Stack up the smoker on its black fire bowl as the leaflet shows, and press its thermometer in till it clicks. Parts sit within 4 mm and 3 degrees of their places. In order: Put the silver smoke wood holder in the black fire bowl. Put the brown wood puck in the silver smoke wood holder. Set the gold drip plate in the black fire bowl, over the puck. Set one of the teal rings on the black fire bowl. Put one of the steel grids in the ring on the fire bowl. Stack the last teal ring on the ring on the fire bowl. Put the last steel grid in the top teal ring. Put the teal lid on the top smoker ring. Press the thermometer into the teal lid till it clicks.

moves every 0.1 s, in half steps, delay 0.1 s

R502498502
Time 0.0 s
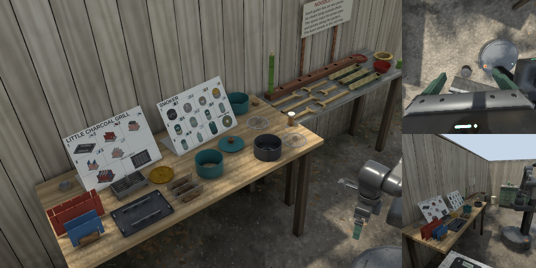C537 R615777464500600500555500583110e683671505

B502501499
B509504495
B518507489
R496502504 B527511483
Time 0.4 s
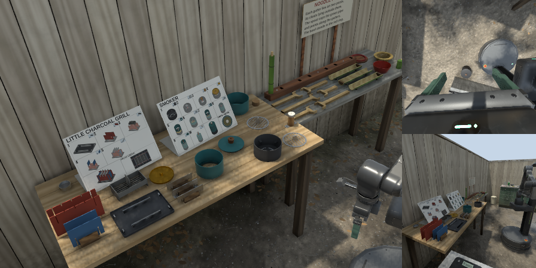C537 R612776465500600500556500583110e682671506

R496502504 B536515479
B543518475
B550520471
B555522467
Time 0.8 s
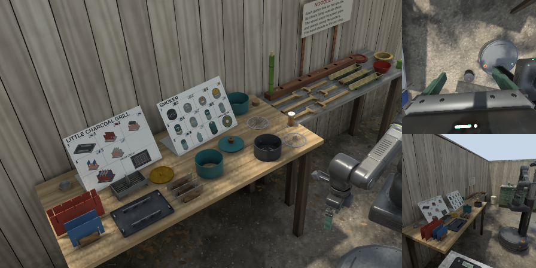C537 R592777476500600500562500579110e665671511

B560523464
B563524462
B565525461
B566526460
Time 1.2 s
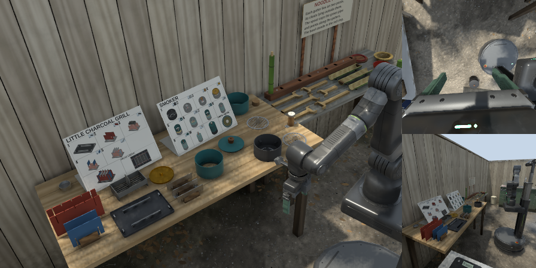C537 R561777497500600500570500572110e639671523

B566525461
B564525462
B560523464
B555522467
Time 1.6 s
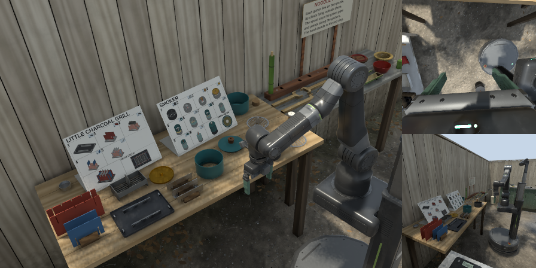C537 R530777522500600500578500563110e611671540

B549520470
B543517474
B536514479
B527511484
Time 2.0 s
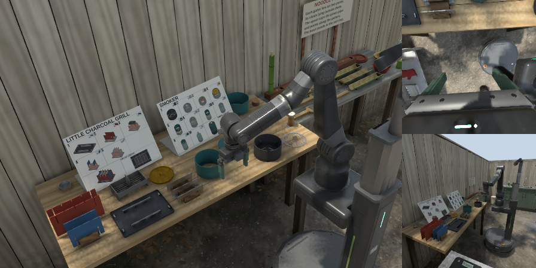C537 R510777543500600500583500556110e591671555

B518508489
B509504494
hold
hold
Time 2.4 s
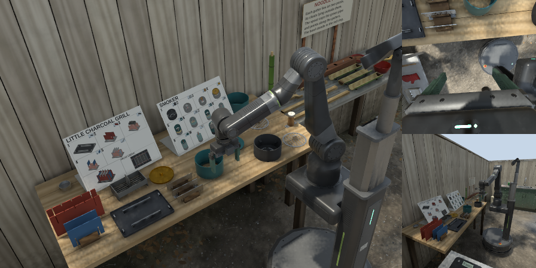C537 R503777551500600500584500554110e583671561

hold
hold
R500500504500500500473
R495500514
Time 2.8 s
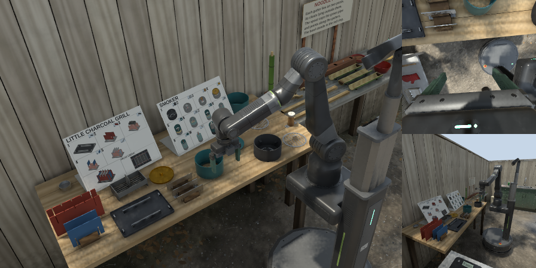C537 R504777550500600500584500554110e583671561

R486502529500498500500
R472506556500496500500
R458510579500496500500
R449512593500496500500
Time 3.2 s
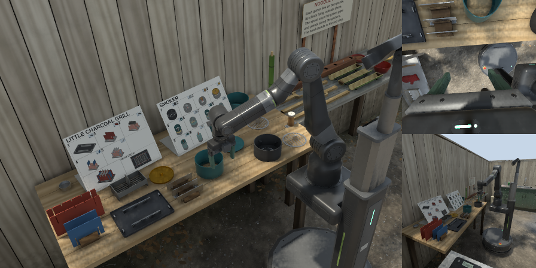C537 R499778559501600500583500556083e580672562

R447514599500494502500
R447514601500494502500
R447512602500494500500
R447512601502494500500
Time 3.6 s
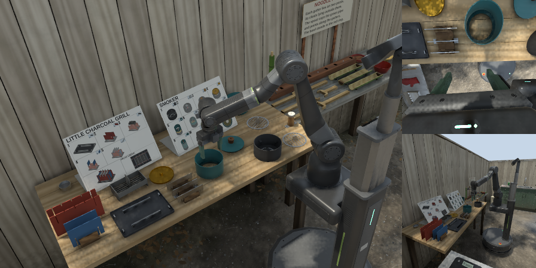C537 R487781579500600499581500559083e569676568

R447512601502494502500
R449512595502494502500
R454512587500496500500
R467508564500498500500
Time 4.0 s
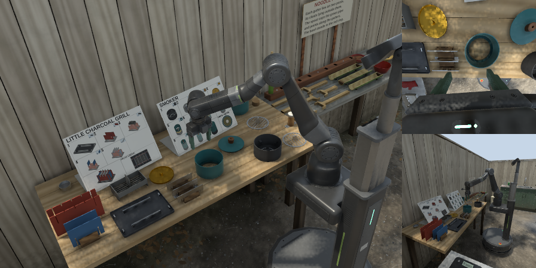C537 R476784600500600500578500562083e557682576

R481504539
R493498516502498502500
R500498504
R502498500
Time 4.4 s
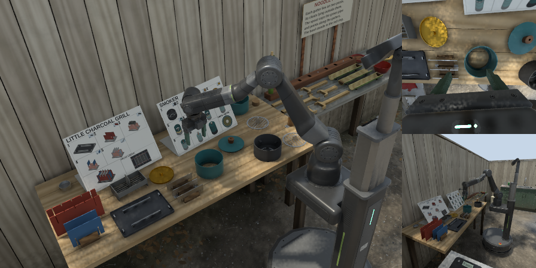C537 R471785607500600500577500563083e551686580

hold
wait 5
R506496498
hold
hold
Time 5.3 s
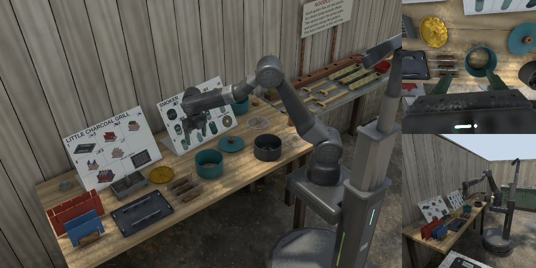C537 R472785607500600500577500563083e551686580

hold
R497498486500502500500
R492496469502504500500
R482494443504508502500
R475492422506512504500
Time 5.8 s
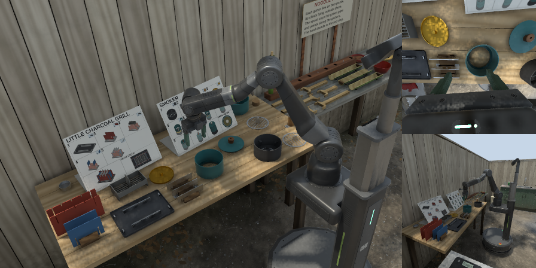C537 R471784604500600500578500562083e551686579

R469490406508514505500
R467490397510516503500
R465490395508516503500
R465490395508516505500
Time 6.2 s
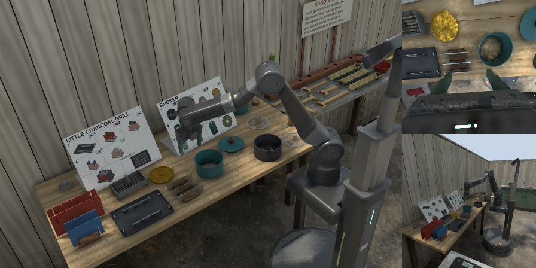C537 R464783586498600506584498554083e550687569

R465490397508516507500
R465492397508516505500
R465490397508516505500
R465492397508516505500
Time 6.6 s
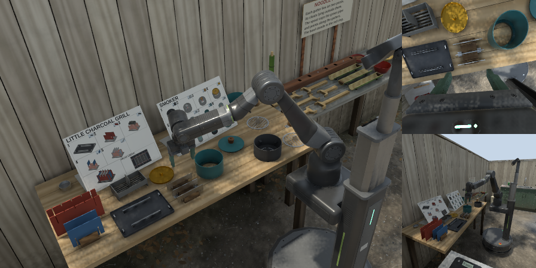C537 R456781563496599513590498543083e546691558

R467490397508514505500
R465490397508514505500
R465490397508516505500
R465490399508516505500
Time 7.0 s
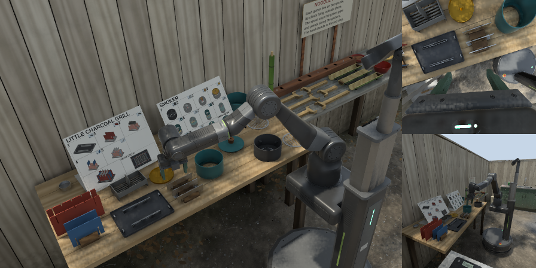C537 R449779541495598519594498533083e540699545

R469492404506514504500
R472492414506512502500
R478494436506510502500
R487496461504506502500
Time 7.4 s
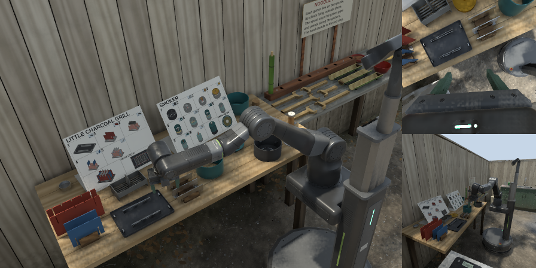C537 R442777520495597525597499522083e533714532

R495496484
hold
hold
hold
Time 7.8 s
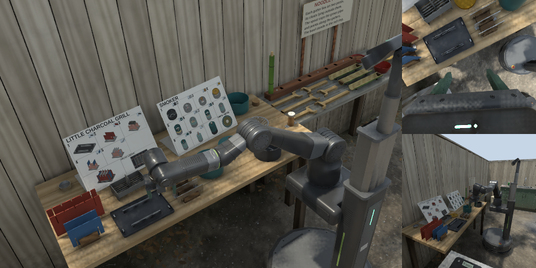C537 R440777515495596527598500520083e531721528

R502500502
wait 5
R502498504
hold
hold
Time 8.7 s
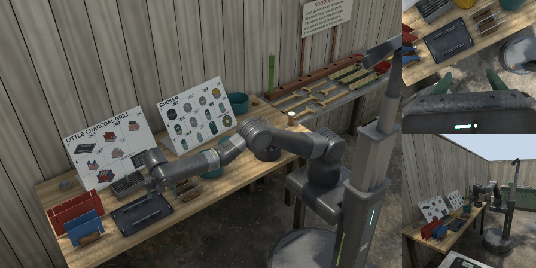C537 R440777515495596527598500520083e531721528

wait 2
B499502498
B496507495
B494513491
B491518488
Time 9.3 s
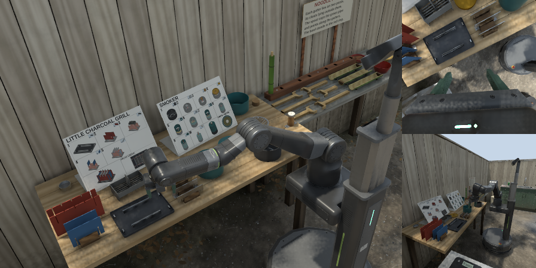C537 R439777515495596527598500519083e530721528

B489523484
B487527480
B485532477
B483537474
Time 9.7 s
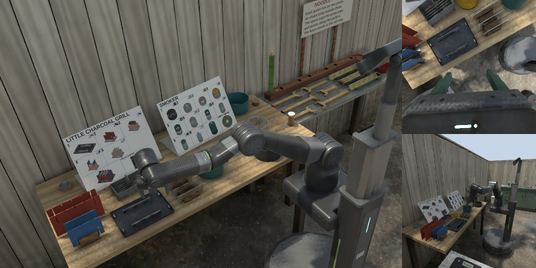C537 R432777515496596527599500515083e523721523

B481541470
B479545467
B478549465
B476553463
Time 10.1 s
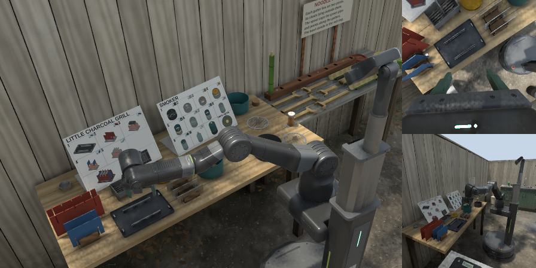C537 R418777516499596528600500506083e510721516

B475556460
B473559458
B472562456
B472564455
